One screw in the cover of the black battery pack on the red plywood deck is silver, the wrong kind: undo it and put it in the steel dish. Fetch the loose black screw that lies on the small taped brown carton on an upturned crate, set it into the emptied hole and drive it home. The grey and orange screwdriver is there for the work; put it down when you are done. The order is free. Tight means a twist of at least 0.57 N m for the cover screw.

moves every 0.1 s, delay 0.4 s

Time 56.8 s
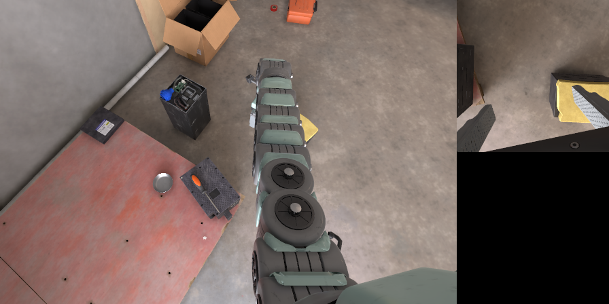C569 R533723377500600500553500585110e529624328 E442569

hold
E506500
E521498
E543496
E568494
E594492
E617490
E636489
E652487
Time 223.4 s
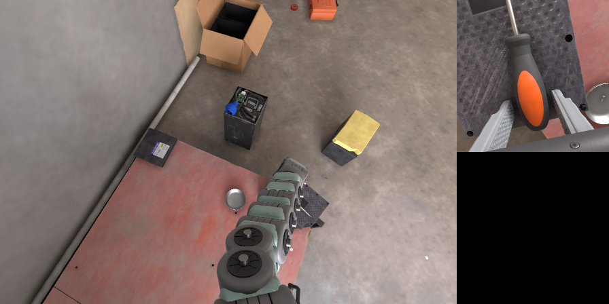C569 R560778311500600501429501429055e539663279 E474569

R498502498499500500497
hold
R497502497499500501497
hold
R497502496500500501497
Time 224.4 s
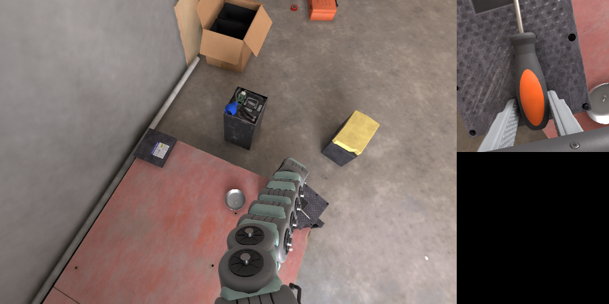C569 R561778311500600501430501429041e539663279 E474569

R497502497499500501497
hold
hold
hold
hold
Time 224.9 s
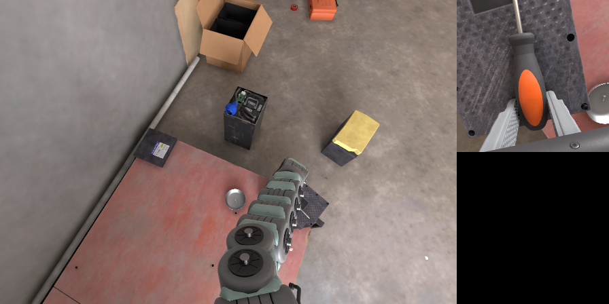C569 R560778311500600501429501429038e539663280 E474569

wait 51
R498502498
Re502505493
hold
R499502498500500500497e502506492
Re502505493
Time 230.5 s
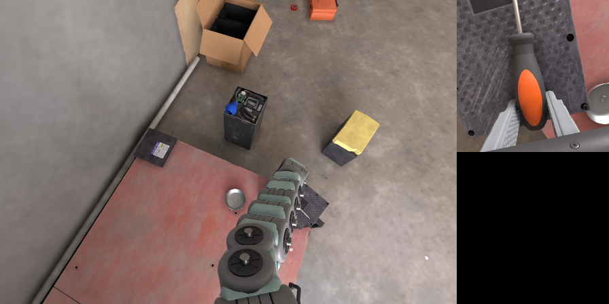C569 R560778311500600501430501429037e539662280 E474569

R499500498
R499497498
R500489498
R500476499
R495472495500495501500
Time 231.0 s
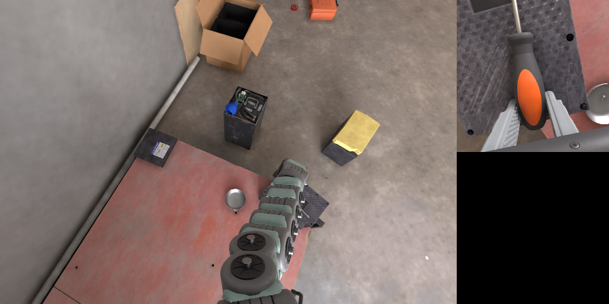C569 R560777311500600501430501429035e540665275 E474569

R487477487501488502500e515499466
R482487481501484503500
R479495478501482503500
R480499479501482503500
R479499480501482504500
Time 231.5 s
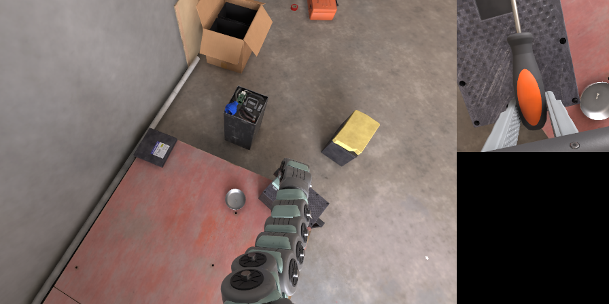C569 R559769310501600501432501427035e545667264 E474569

R479500479500482504500
R479500479501482503500
R479500479501482503500
R479500478500482504500
R481500479500483504500
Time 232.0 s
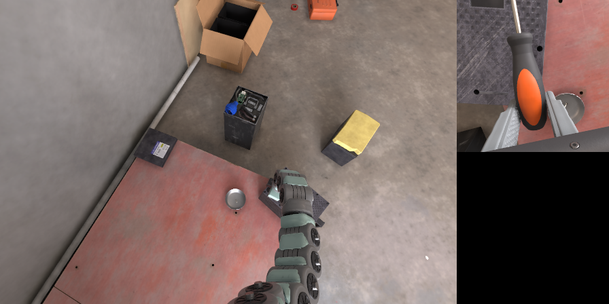C569 R549765299496600503458501409035e549668247 E474569

R480500480500483503500
R480500478499482503500
R480500479499482503500
R481500480500483503500
R480500478499483503500
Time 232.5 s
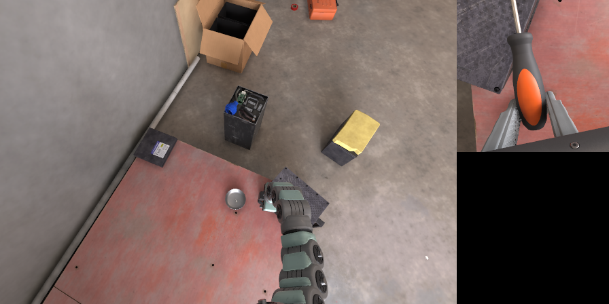C569 R538765288490599502490501401035e550668236 E474569

R480500477499482503500e502497493
R480499480499482503500
R482499479498483503500
R481500478498483503500
R480500477498482503500
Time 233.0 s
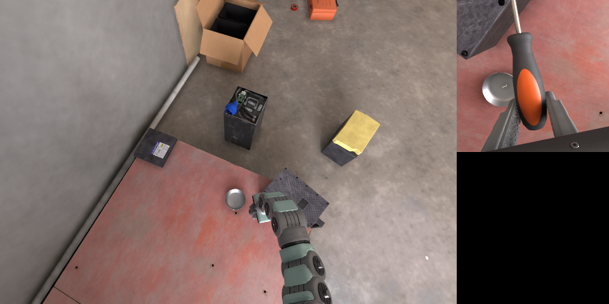C569 R527765276486599497522500403035e549668229 E474569

R480499478498482503500
R481499480498483503500
R483500480497484503500
R490503487494487505500
R501507499491492509500
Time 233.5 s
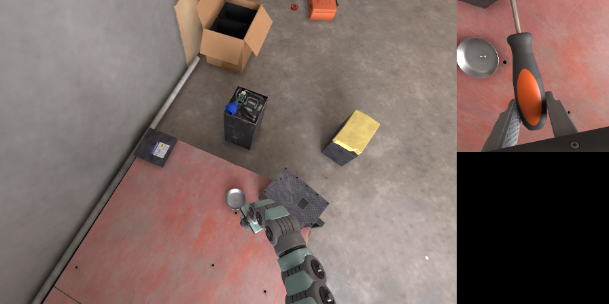C569 R517765264483598489553500415035e549668226 E474569

R509508511489497511500
R512507514487500511500
R510499513491500508500
R511485515499500502500
R516475514504500495500
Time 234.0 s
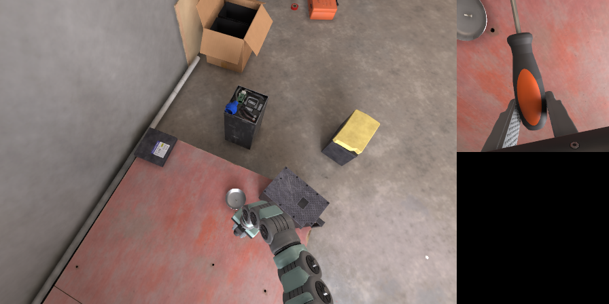C569 R511767256478594476573500432035e547670230 E474569

R517471515506500493500
R518469518507500493500
R520468521507500493500
R523469523508500492500
R524471527508500492500
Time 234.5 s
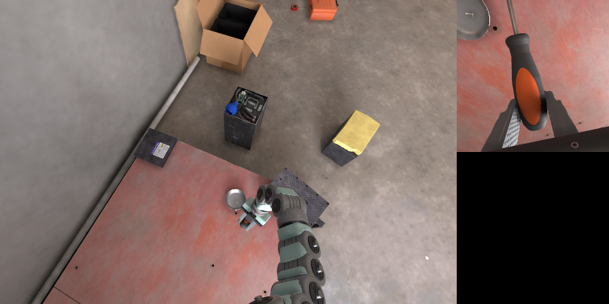C569 R517763264469589467573500432035e549668242 E474569

R525474528508500492500
R526476529508500493500e506487502
R527480528508500493500e503493501
R527484527508501493500e503494503
R524487525507500493500e503493504
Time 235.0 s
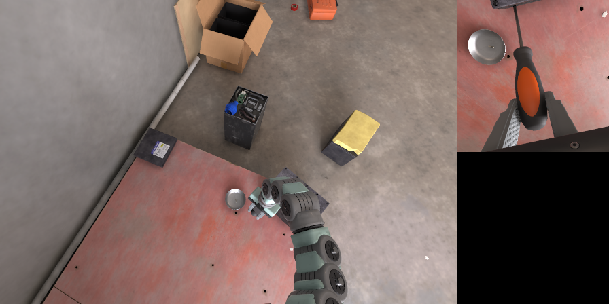C569 R527747274481596479573500432035e556656240 E474569

R520491522506500494500e501496504
R516494518505500495500e499500503
R512496513504500496500e498502501
R508497507e499502500
hold
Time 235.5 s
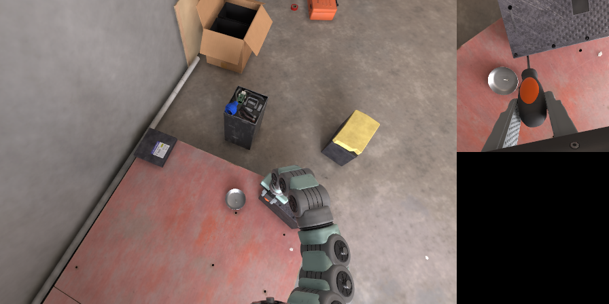C569 R542736290495600494573500432035e558651242 E474569

R501500501
hold
hold
R500484500501482499490
R499470500501463500490e507485499
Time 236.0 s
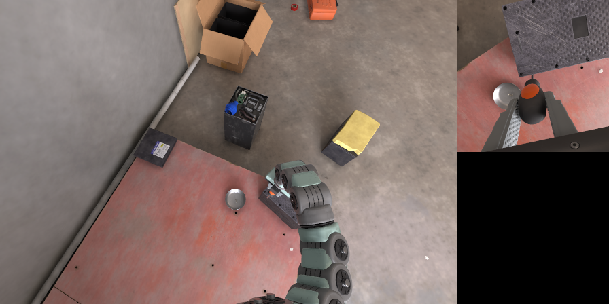C569 R547734296500600499573500432034e558651243 E474569

R500471501500454500490e506485502
R499481502499452500500e503491504
R499490502499452500500e501496505
R498495504500453500500e501496505
R498496505500452500500e500498505
R498497505500452500500e500497505
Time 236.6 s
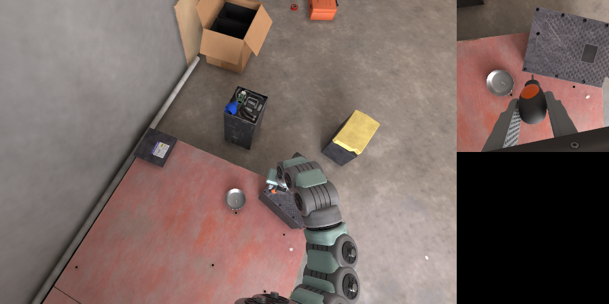C569 R547724296501600501598500478034e560646243 E474569

R498498504500452500500e498501504
R499498504500452500500e499499504
R498499504500453500500e499500504
R499499504500453499500e498500504
R498499504500452500500
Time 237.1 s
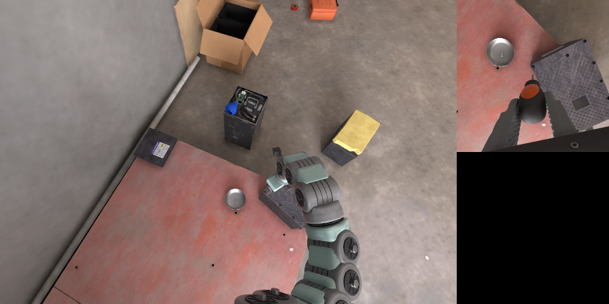C569 R546722298500600500578500562034e561644245 E474569

R498499504500452500500e499499504
R499499504500452500500e499499503
R498499503500452500500e498501503
R499499503500452500500
R498499504500452500500e500497503
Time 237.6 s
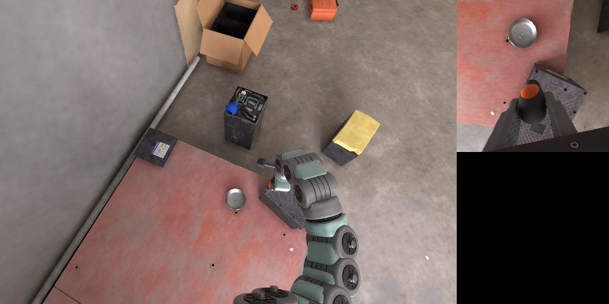C569 R545721300500600500501500600034e560643247 E474569

R498499504500452500500e498501502
R498499504500455500500e498501502
R499500502500472500500
R500500501500490500500
hold
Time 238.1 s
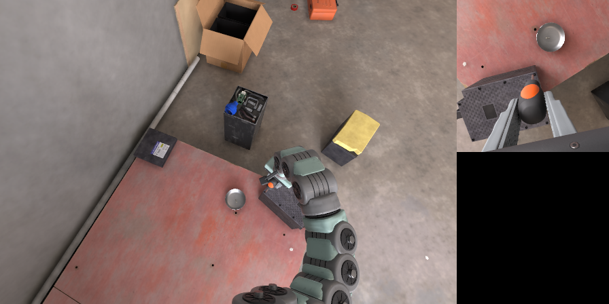C569 R544721302500600500423500563034e559643250 E474569

hold
R501504501
R502509502501500500500
R502510501
R501508500
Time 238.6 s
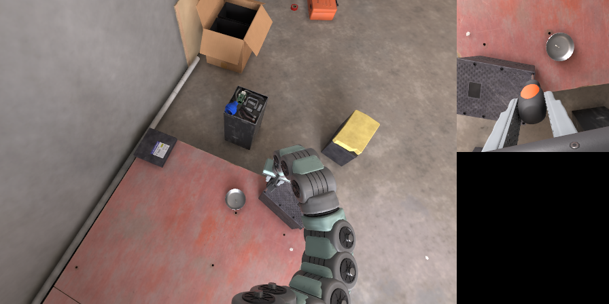C569 R544721303500600500406500534034e559643251 E474569

R500506500500500500500
R500504500
hold
hold
hold
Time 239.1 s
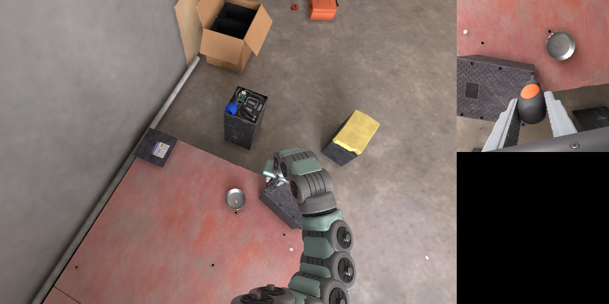C569 R545725303500600501406500534034e558645250 E474569

hold
R500500500
R500501500
R500502500
R500503501
R500503501
R500503500
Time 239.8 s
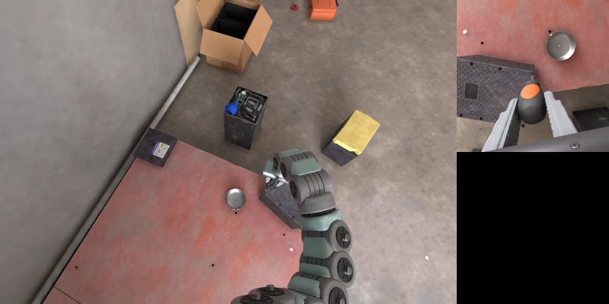C569 R545726303500600500406500534034e558646250 E474569

R500503500
hold
hold
hold
R500504499500522500500
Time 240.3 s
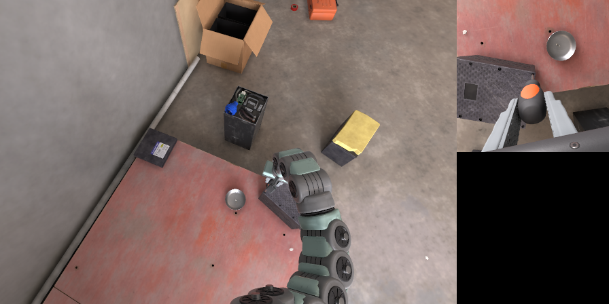C569 R545727303500600500406500534034e558646250 E474569

R501504499500544500500
R501504498501553500500
R501504498501553500500e498506495
R501504498501554500500e500502497
R500504499500554500500e501500498
R500504498500554500500e500502497
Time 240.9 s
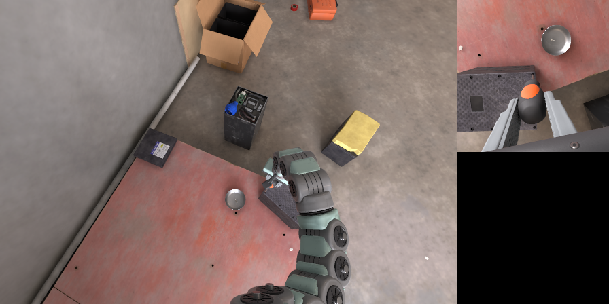C569 R545727303500600499421500561034e557648251 E474569

R500504498501554500500e500501497
R500504498501554500500e499502497
R500504498500554500500e500502498
R500504498500554500500e501500498
R500504498500554500500e500501498
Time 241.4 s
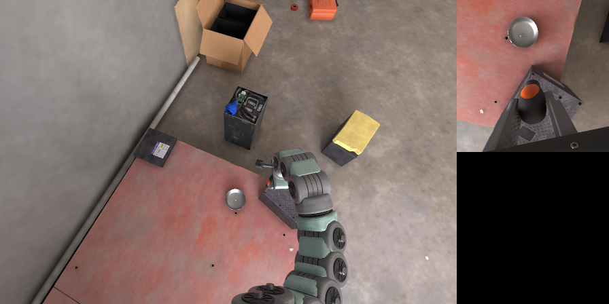C569 R545727303500600500507500600034e557649250 E474569

R499504498500554500500e499502498
R499504498500554500500e499502498
R499504498500554500500e500501498
R499504499500554500500e499502499
R499504499500554500500e499502499
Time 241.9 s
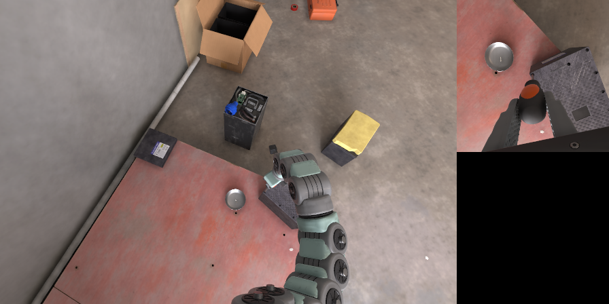C569 R545727303500600500587500549034e557649249 E474569

R499504499500554500500e499502499
R500504499500554500500e499502498
R500504499500554500500e499502498
R499504499500555500500e500500499
R499504499500555500500e499502499
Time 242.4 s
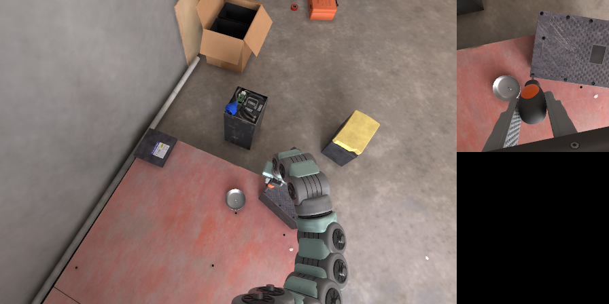C569 R544727303500600500589500454034e556649249 E474569

R500504499500554500500e499502499
R500504499501554500500e499503498
R500504499501554500500e496507498
R501504500500550500500e494509498
R500504500500532500500e494508498
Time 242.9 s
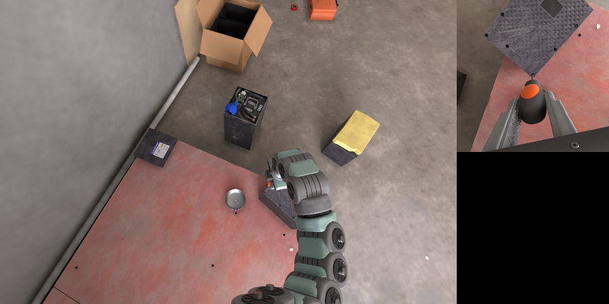C569 R544727303500600500509500400034e556649250 E474569

R500503499501512500500
hold
hold
R500499499500494500500
R499496498500485500500e507490499
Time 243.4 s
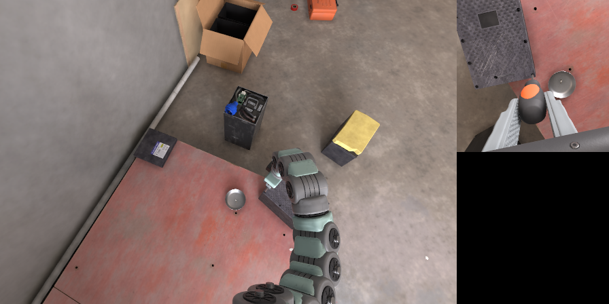C569 R544727303500600499431500428034e554652250 E474569

R499496498500470500500e511483500
R500497499500458500500e508487501
R500498501500451500500
R500499500500449500500
R501500499500449500500e502497499
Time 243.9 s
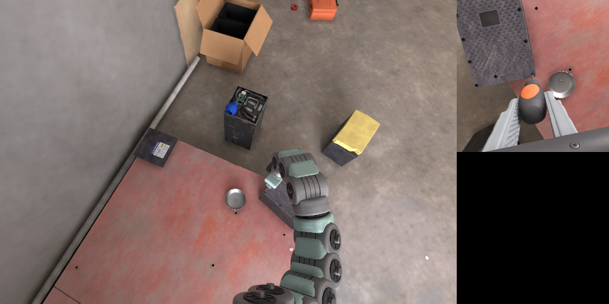C569 R544727303500600500434500425034e555650249 E474569

R501500499500449500500e499503497
R501500499500448500500
R500500500500448500500e500501499
R501500500500448500500
R501499500500449500500e500501500
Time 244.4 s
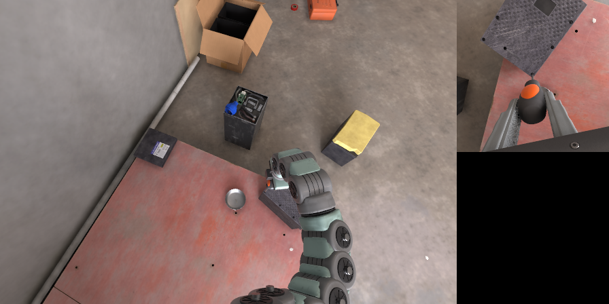C569 R544726303500600500520500402034e558646250 E474569

R501499500500449499500
R500500500500448500500e499502499
R501500500500448500500
R501500501500448500500e500500500
R502500501500448499500
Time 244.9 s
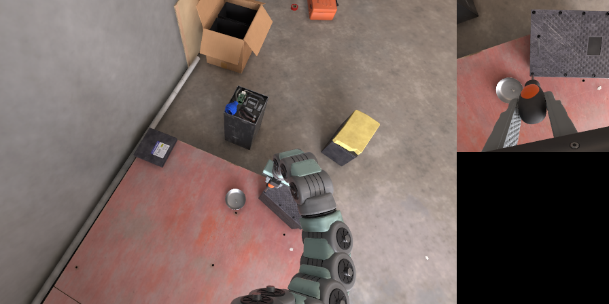C569 R545726302500600500592500460034e558646249 E474569

R500499501500448499500e500499500
R500499501500448499500e498502500
R500500501500449500500
R501500501500449500500e500501500
R501500501500448500500
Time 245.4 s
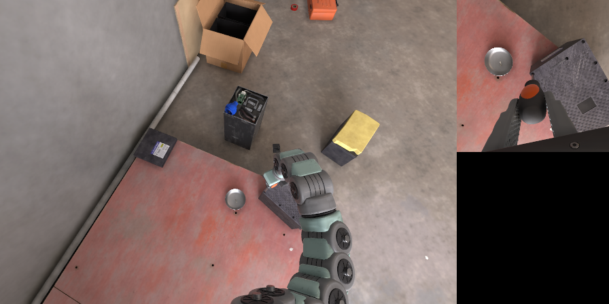C569 R545726302500600500585500553034e558646250 E474569

R500500501500448500500e499502500
R500500501500448500500
R499500501500448500500e500500500
R500501500501448499500e499502499
R499500500501448500500
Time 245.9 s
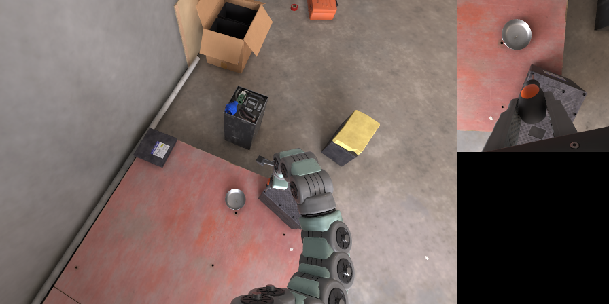C569 R545726303500600500505500600034e558646250 E474569

R499500500500451500500e499501500
R500500502500468500500
R499500501500487500500
hold
hold
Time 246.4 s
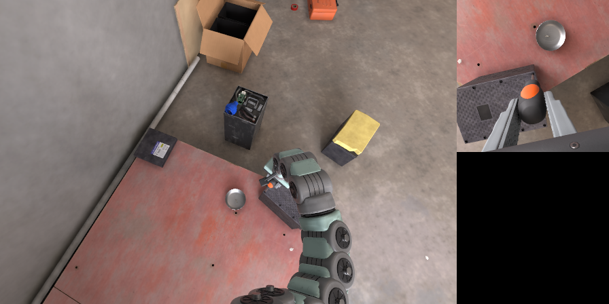C569 R545726303500600500421500561034e558646250 E474569

hold
R501500499
hold
R500501499
R499503501
R500504501
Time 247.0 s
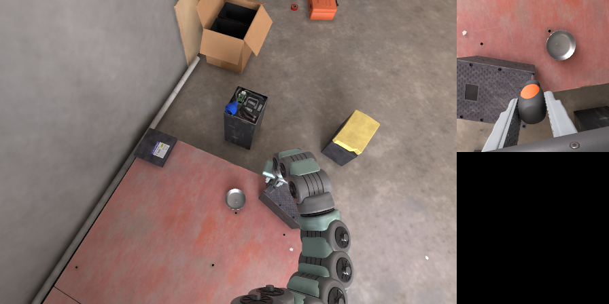C569 R545727303500600500406500535034e558646250 E474569

R500505500
hold
hold
R499501499
R500498499
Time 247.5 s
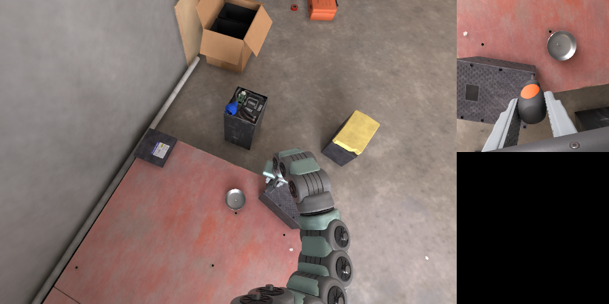C569 R545727303500600499406500535034e558647250 E474569

R500498499
R500499500
hold
hold
hold
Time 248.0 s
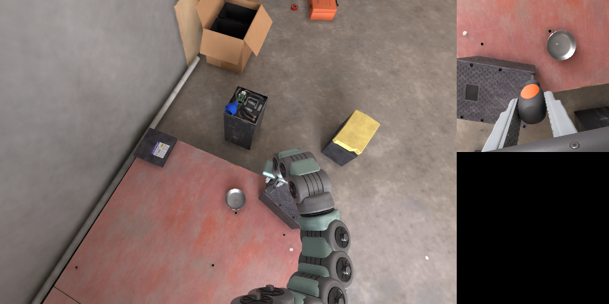C569 R545727303500600500406500535034e558646250 E474569

R500500501
R500501501
R499503501
R500505500
hold
R500503499
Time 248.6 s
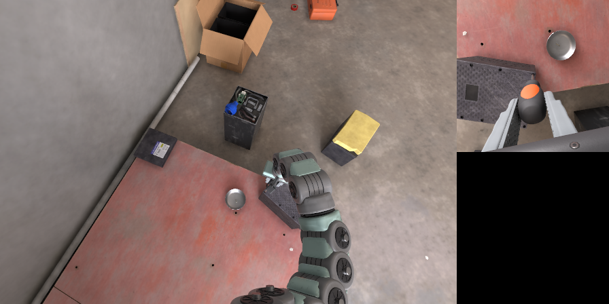C569 R545727303500600500406500535034e558646250 E474569

hold
hold
R500503499500522500500
R501504499500544500500
R501504498500553500500e497507497
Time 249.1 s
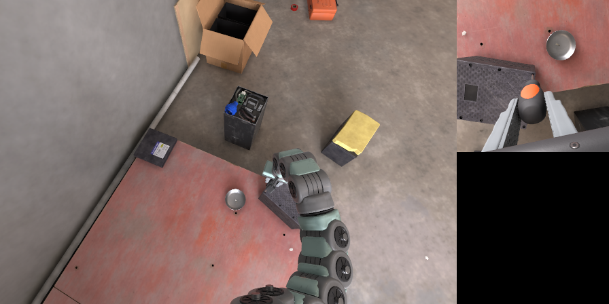C569 R545728303500600500406500535034e558647250 E474569

R501504498501553500500e498505496
R501504497501554500500e501502497
R501504498500554500500e500503498
R500504498500554500500e500501499
R500504498500554500500e498503498
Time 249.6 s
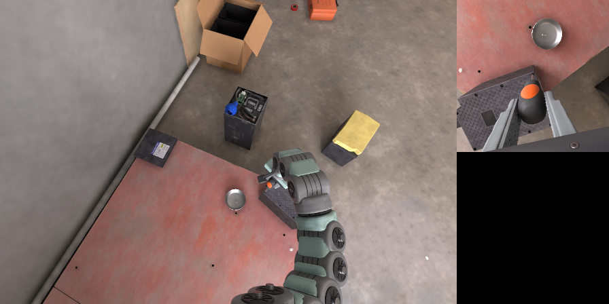C569 R545728303500600500443500582034e556649250 E474569

R500504497500554500500e500501497
R500504498500554500500e499503498
R500504498500554500500e500501498
R500504498500554500500e499502498
R500504498500554500500e500501498
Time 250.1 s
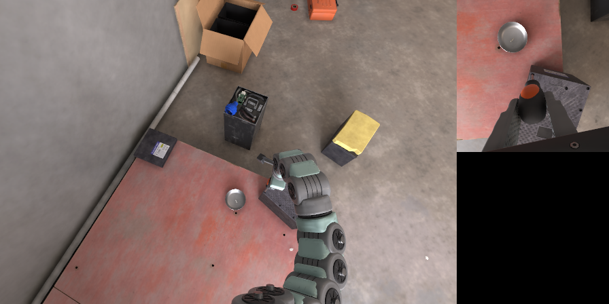C569 R545727303500600500528500596034e556649249 E474569

R500504498500554500500e500501499
R500504498500554500500e500500499
R499504498500554500500e499501499
R499504499500554500500e499502499
R499504499500554500500e498503499
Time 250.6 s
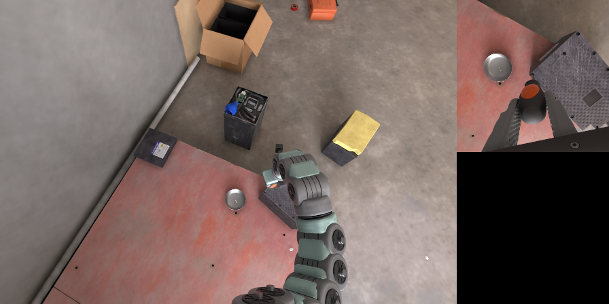C569 R545727302500600500598500520034e556649249 E474569

R500504499500554501500e499503499
R500504499500554501500e499503499
R499504499500554500500e500500500
R499504499500554500500e499502500
R500504499500554500500e499502499
